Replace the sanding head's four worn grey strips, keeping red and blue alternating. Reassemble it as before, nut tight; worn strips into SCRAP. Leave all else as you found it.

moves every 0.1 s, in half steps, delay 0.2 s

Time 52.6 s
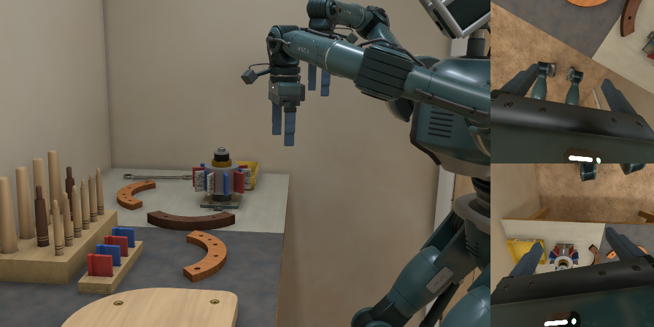C514 R552547629500600500518500402110e597501688 L525563560500600501482499598110e564520496

hold
B502500497
B506502488
B512503475
B519504462
B525505451
B529507441
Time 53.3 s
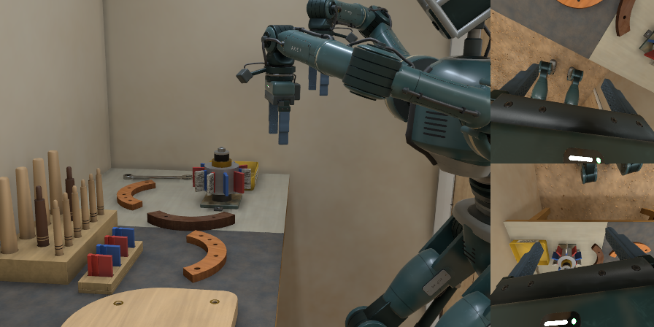C514 R552547631500600500513500401110e599501689 L521563564500600501487499599110e560520498

B532507433
B536507428
B538507424
B539508422
B538508422
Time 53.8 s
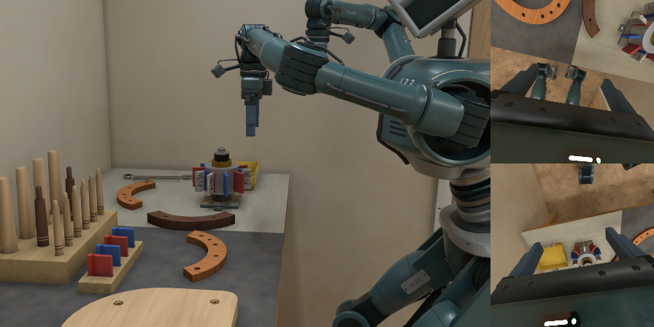C514 R552547645500600500489500401110e610501689 L507563586500600501510499599110e530520512

B537507425
B535506430
B532506436
B527506445
B521505455
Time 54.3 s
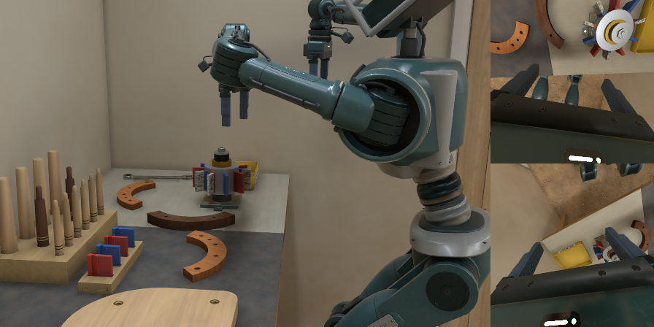C514 R556547660500600499462500407110e625501687 L496563616500600500537500593110e498520539

B516504466
B510503479
B505501491
hold
hold
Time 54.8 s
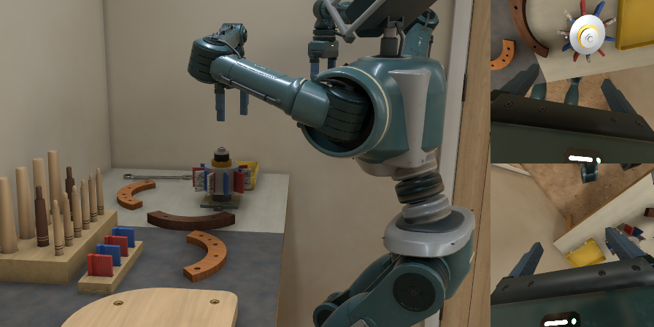C514 R560547666500600499450500413110e632501683 L495563631500600500549500587110e485520556

hold
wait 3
R501500502
R503500505498502501500
R507502512498504504500
R510504517498506504500e520516502
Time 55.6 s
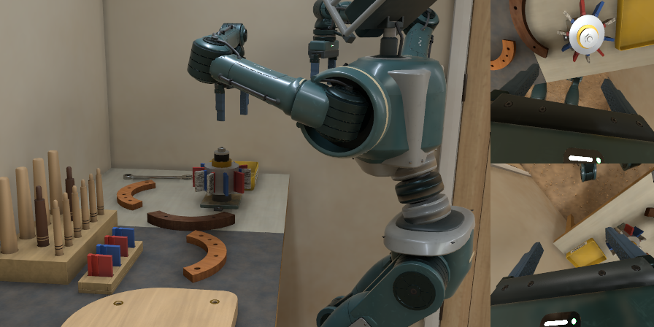C514 R560547666500600500450500413110e632501683 L495563631500600500549499587110e485520557

R513508520496508505500e525518499
R515510524494510506500e530528503
R517514527493512507500e530538507
R517518527493510507500e531546509
R516522526491510508500e530554510
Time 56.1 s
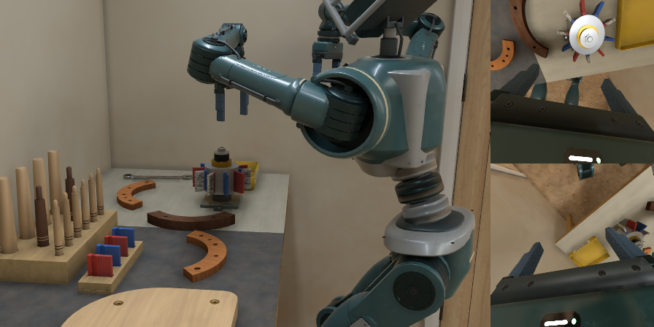C514 R563549671496600496445495416110e638507684 L495563631500600501549499587110e485520557

R514528522489508509500e528562511
R510534520486506508500e520566514
R501538513485502507500e510570517
R494540506485498507500e497572518
R485544498486494508500e493574519
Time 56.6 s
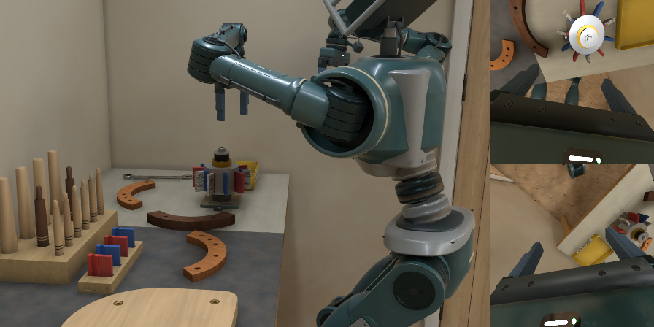C514 R566555677488598487440482422110e645522687 L495563631500600501549499587110e485520557

R475544490488492507500e478572521
R467542480489486505500e464570525
R462540472490482504500e451564523 Le500496500
R456536466495478503500e439554523
R450528460499476503500e432544523
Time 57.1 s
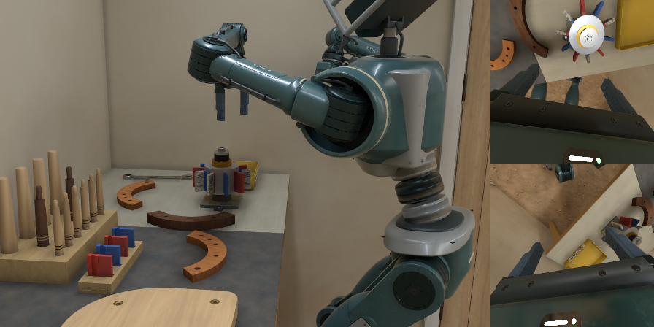C514 R561566676483595473446468422110e641542693 L495563631500600501549499587110e484520557

R448524457501474502500e425530520
R451520455504472500500e419518517
R453516454509470499500e417506514
R457510456513470499500e417496511
R460508459516472499500e422486506
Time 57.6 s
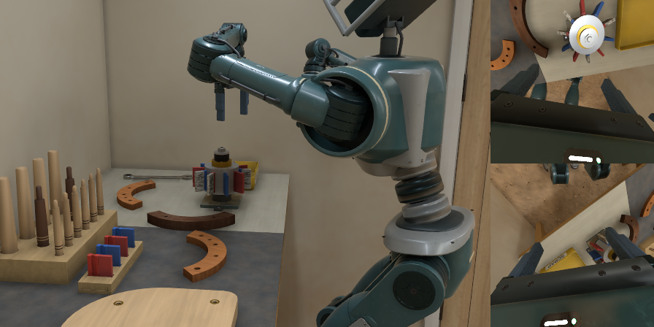C514 R548574665488594469466467412110e622552698 L495563631500600500549499587110e485520557

R465506463518474498500e427480503
R471504468520476497500e434472500
R475504475520480497500e445470499
R479502480518482498500e450470495
R482500483518484498500e457472496
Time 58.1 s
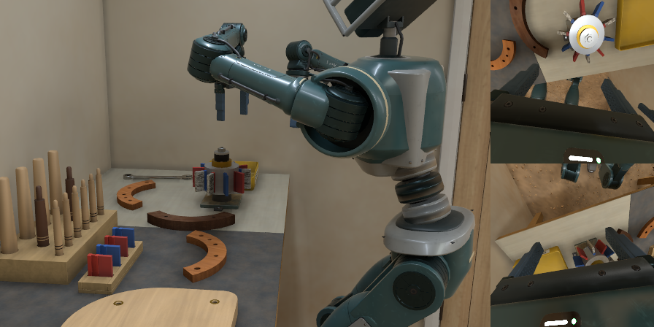C514 R538576655497598482490482402110e601548700 L495563631500600500549499587110e485520557

R487500487515488498500e464474494 Le501500502
R489498490513490499500e474476495
R492500495509494499500e481486495
R496500498506496499500e489488497
R499500498503498501500
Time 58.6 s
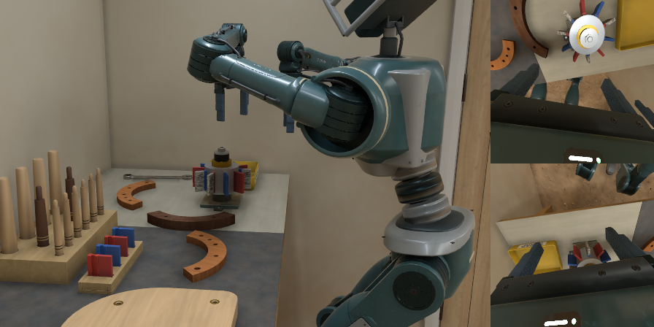C514 R534576651500600497503497400110e590541699 L495564631500600500549500587110e485520557

hold
hold
L500500500500502500460
L498500501500510500460
L498500504500526500460
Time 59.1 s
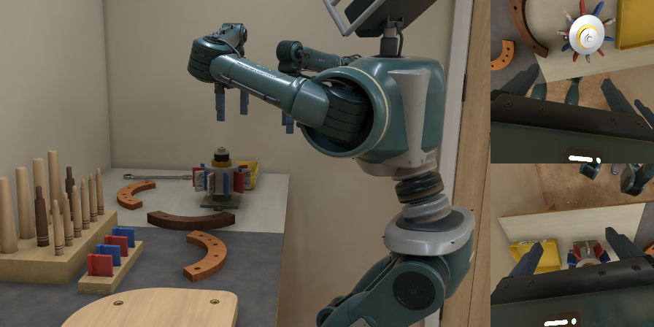C514 R534576650500600500505500400110e589539698 L495563631500600500549499587110e485520557

L497500507500556500460
L495500510500586500460
L493500511500604500460
L491500512500610500460e504510514
L491500512500614500466e505506511
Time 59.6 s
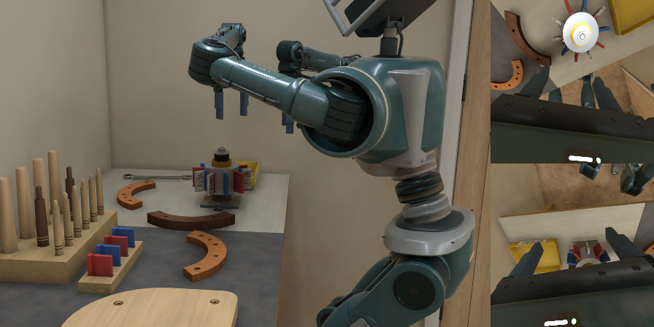C514 R534576650500600500505500400110e589539698 L494563632500600501578499562072e485522558

L491500512500616500500e506506513
L491500512500616500500e506508513
L491500512500614500500e506508513
L491500512500614500500e507508515
L493500511500614500500e506506510
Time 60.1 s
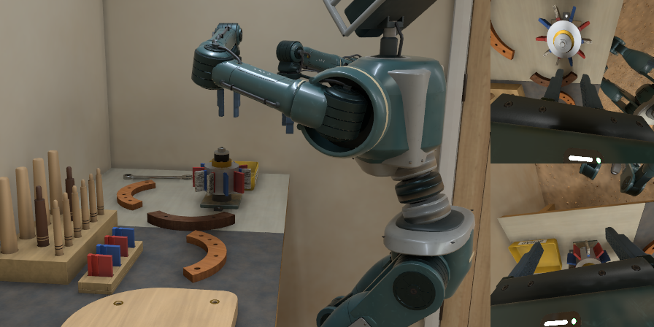C514 R534576650500600500505500400110e589539698 L492563635501600500593499464029e486524562

L493500511500614500500e506506510
L491500512500614500500e507506512
L492508514500616500500e507508512
L492518514500614500500e506512513
L491546512500612500500e499530506
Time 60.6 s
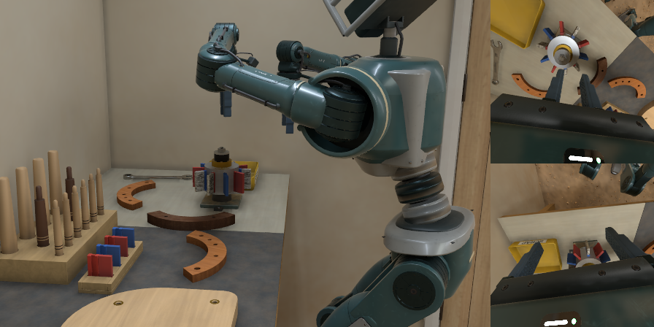C514 R534576650500600500505500400110e589539698 L489563638501600500516500401029e488526565

L493572511500604500500e495540503
L495570508500576500500
L498548504502546499500
L498522501502522499500
hold
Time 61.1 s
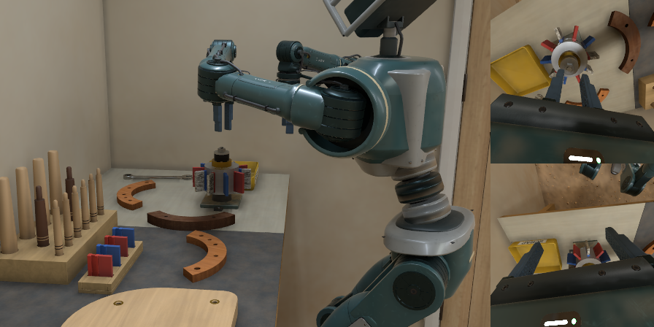C514 R534576650500600500505500400110e589539698 L487576641500600499431500428029e488533568

L500500500
hold
L500502500
L499506503500504500500
L499514503500510500500
L499526506500520500500
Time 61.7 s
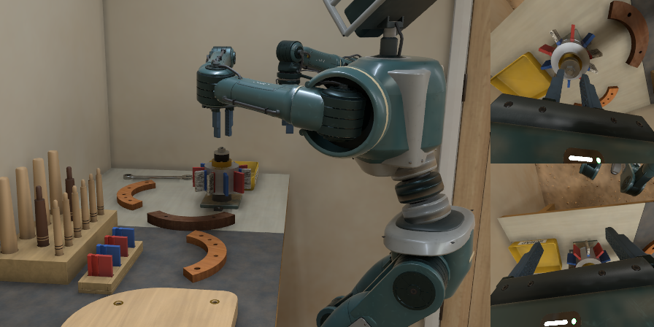C514 R534576650500600500505500400110e589539698 L487579642501600500424501435029e487535567

L497536507500526500500
L495540508500528500500
L494536506500528500500
L498524504500518500500
L499512503500508500471
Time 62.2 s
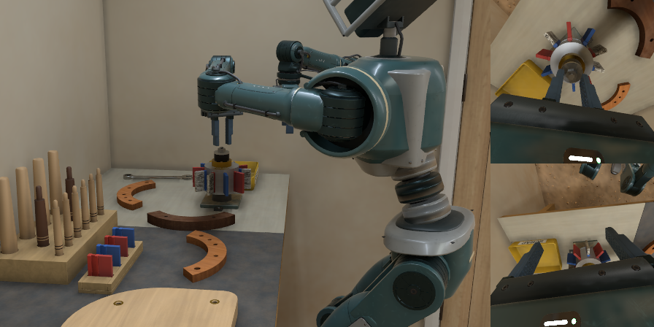C514 R534576650500600500505500400110e589539698 L487586643501600500414501449029e488539568

hold
hold
hold
hold
hold
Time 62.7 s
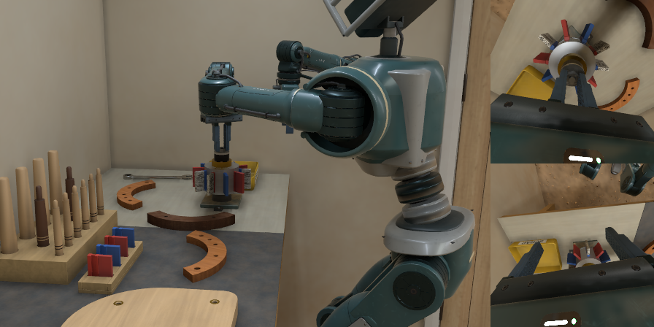C514 R534576650500600500505500400110e589539698 L486590644501600500410501457019e488541569

L500500500500498500500
L500500500500482500500
L500500500500462500500
L500500500500444500500e500492500
L500500500501438502500
L500500500498448501500
L500500500500464500500
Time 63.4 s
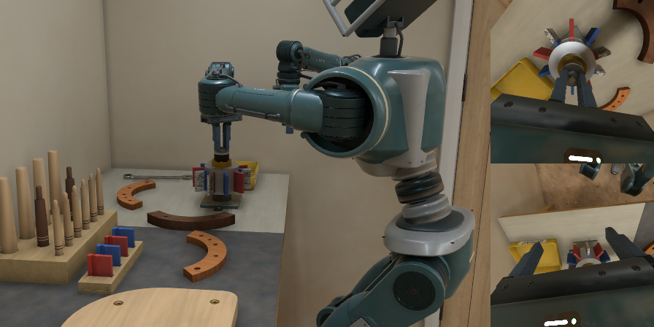C514 R534576650500600500505500400110e589539698 L486590644501600500422501437018e488540569

L500500500500482500500
L500500500500494500500
hold
hold
L500500500500462500500
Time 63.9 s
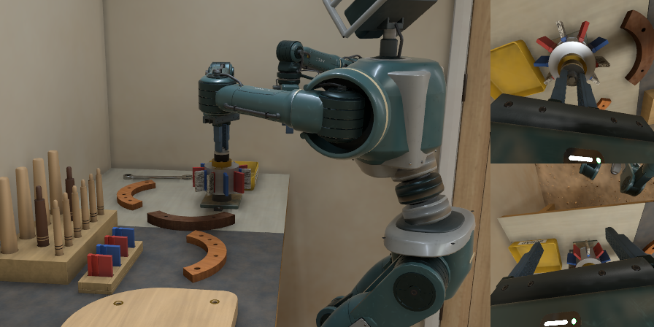C514 R534576650500600500505500400110e589539698 L486590644501600500443500418018e488540569

L500500500500424500500
L500500500498398501500
L500500500498386501500e501496497
L500500500498380501500
L500500500498378501500
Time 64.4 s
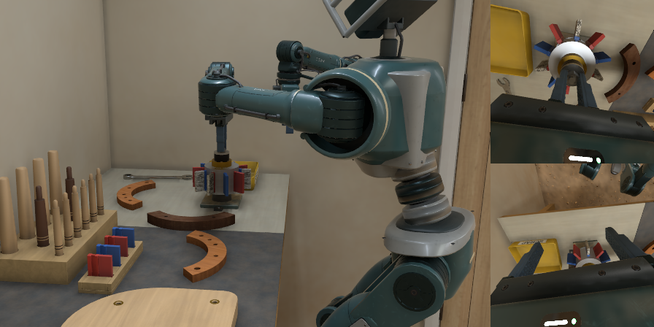C514 R534576650500600500505500400110e589539698 L486590644501600500496500400018e488541569

L499500498498380501500
L499500498498380501500e500494500
L499500498498378501500
L500500500498378501500
L500500500498378501500
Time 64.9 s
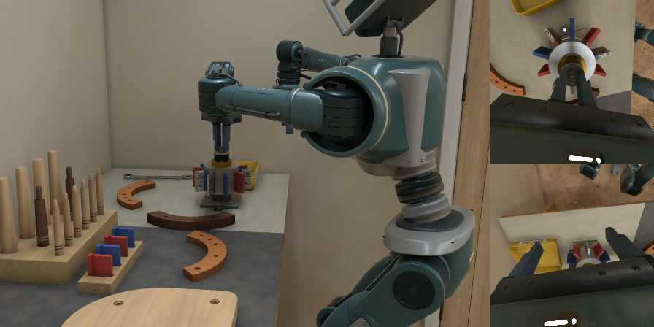C514 R534576650500600500505500400110e589539698 L486590644501600500587499451018e488540569

L500500500498378501500e502496499
L500500500500378500500
L500500500500378500500
L500500500498380501500
L500500500498380501500e501496497
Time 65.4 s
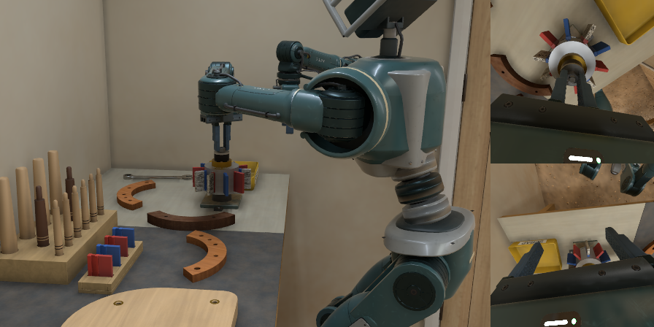C514 R534576650500600500505500400110e589539698 L486589644501600500582499557018e488540569

L500500500498378501500
L500500500498378501500
L500500500498378501500e502496499
L500500500500378500500
L500500500498380501500
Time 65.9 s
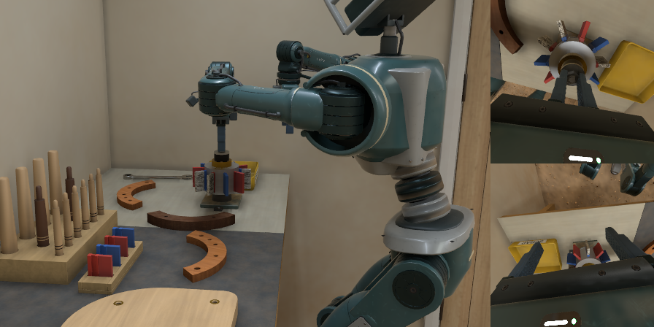C514 R534576650500600500505500400110e589539698 L486589644501600500486500599018e488540569

L500500500498384501500
L500500500499404503500
L500500500501428502511
L500500500500462500500e500492500
L500500500500486500500
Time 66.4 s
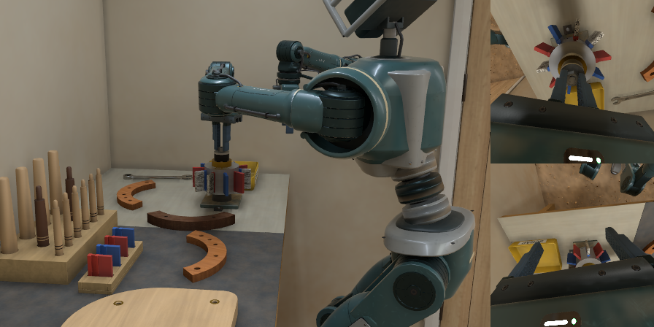C514 R534576650500600500505500400110e589539698 L486589644500600500410500543018e488540569

hold
L500500500500506500500
L500500500500538500500
L500500500500574500500
L500500500500600500500
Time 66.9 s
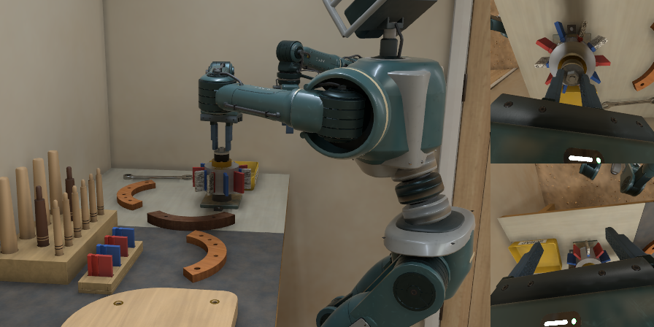C514 R534576650500600500505500400110e589539698 L486589644501600500407501537029e488539569

L500500500500614500500
L500500500500620500500e499498498
L500500500500620500500
L500500500499620498500
L500502500499622498500
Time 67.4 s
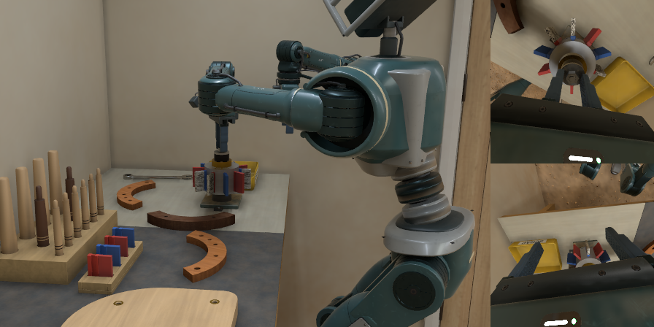C514 R534576650500600500505500400110e589539698 L486589644500600500477500597029e488540569

L500500500502622499500e498496497
L502500499502622499500
L500498500500622500500
L500500500500622500500
L500500500500620500500e501494502
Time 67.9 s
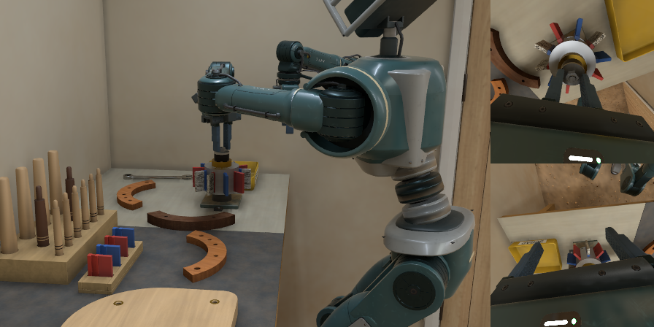C514 R534576650500600500505500400110e589539698 L486589644501600501577499564029e488540568

L499500498500620500500
L498498501500622500500
L500500500500622500500
L500502500500622500500e500500500
L500500500500622500500
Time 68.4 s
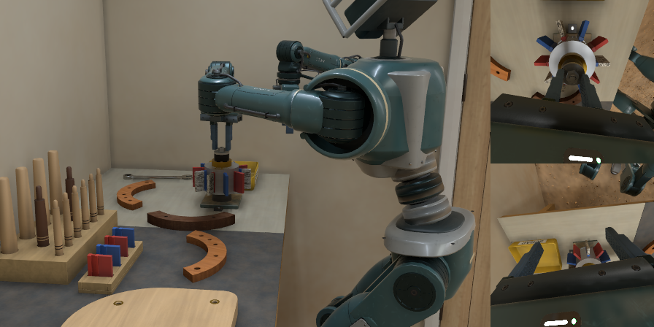C514 R534576650500600500505500400110e589539698 L486589644501600500591499460029e488540569

L500500500500620500500
L500502500500620500500e500496500
L500500500500622500500
L500498500500622500500
L500500500499622498500
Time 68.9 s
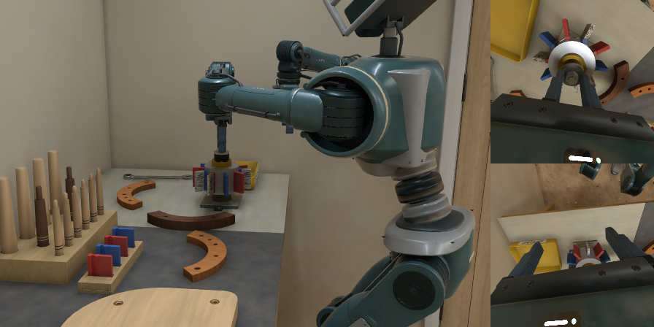C514 R534576650500600500505500400110e589539698 L486589644500600500505500400029e488540569

L500500500500612500500
L500500500500574500500
L500500500500534500471
L500500500500510500500
hold
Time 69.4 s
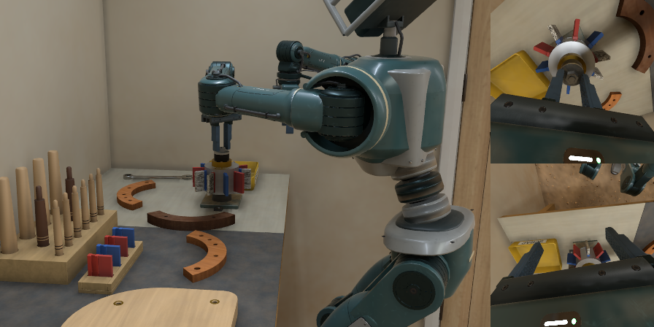C514 R534576650500600500505500400110e589539698 L486589644500600499426500433029e488541569

L500500500
hold
hold
L500500500500464500500e500492500
L500500500500424500500
L500500500500398500500
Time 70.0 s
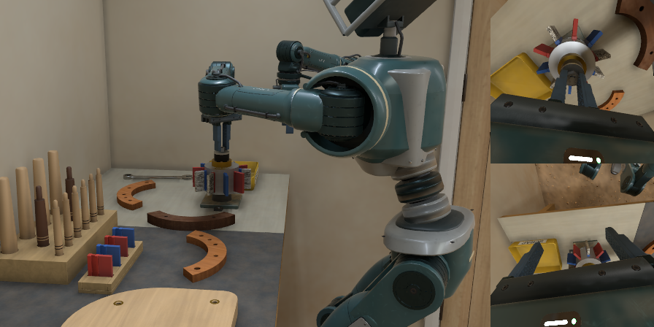C514 R534576650500600500505500400110e589539698 L486589644500600500424500434018e488541569

L500500500500386500500
L500500500500380500500e500496500
L500500500500378500500
L499500498498378501500
L499500498498380501500
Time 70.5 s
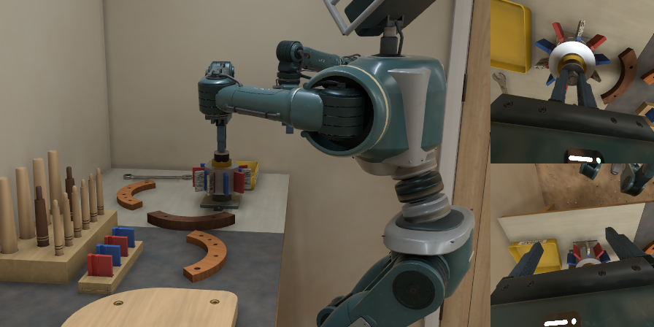C514 R534576650500600500505500400110e589539698 L486589644501600500504500400018e488540569

L499500498498380501500e500496500
L499500498498378501500
L499500498498378501500
L499500498498378501500e501498502
L499500498498378501500
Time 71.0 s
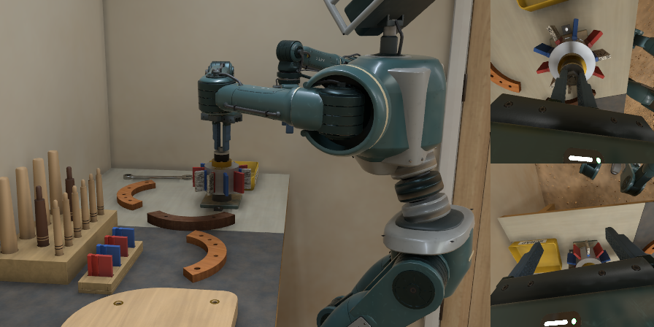C514 R534576650500600500505500400110e589538698 L486589644501600500591499459018e488540569

L499500498498378501500
L501500497498378501500e500500500
L502500499498380501500
L502500499498380501500e501496497
L502500499500378500500
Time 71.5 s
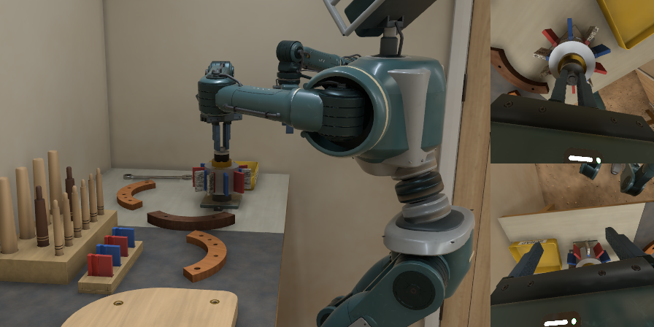C514 R534576650500600500505500400110e589539698 L486589644501600500577499564018e488540569

L502500499498378501500
L502500499498378501500e502496499
L500500500500378500500
L500500500500380500500
L500500500498380501500
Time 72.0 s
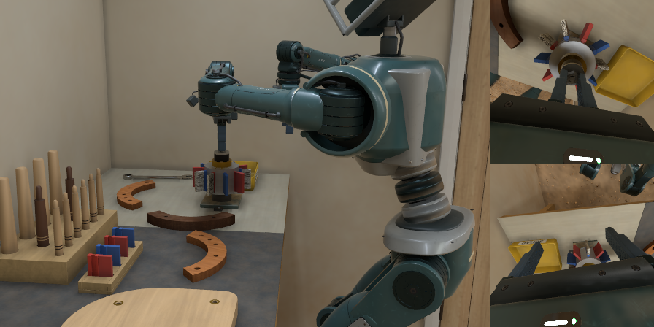C514 R534576650500600500505500400110e589539698 L486589644500600500477500597018e488540569

L500500500498388501500e502494499
L500500500500426500500
L500500500500466500511
hold
hold
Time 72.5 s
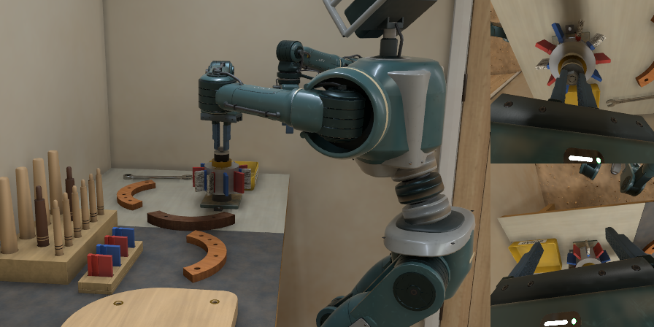C514 R534576650500600500505500400110e589539698 L486589644501600500407501537018e488539569

L500500500500500500500
L500500500500506500500
L500500500500536500500
L500500500500572500500
L500500500500600500500
